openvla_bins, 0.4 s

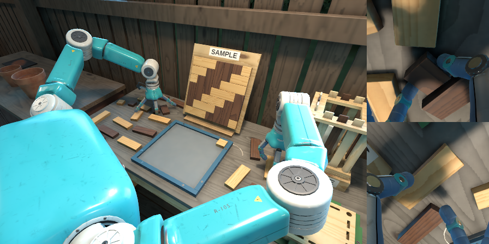R 301 124 692, 4 80 60, -92 -21 34, 43, tips 0 -28 123, 96 0 108, 0 28 123, -96 0 108. L -136 -61 1036, 4 80 60, -23 -58 78, 33, tips 0 22 123, 96 0 109, 0 -24 124, -96 0 109. Base. Camera 588, -4 -80 -60

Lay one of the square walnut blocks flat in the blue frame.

129 127 128 128 128 128 86 128 128 128 128 128 128 128 128 128 128 128 128 128 119 121 128 129 129 35 128 127 128 126 128 129 128 129 127 132 128 131 128 128 128
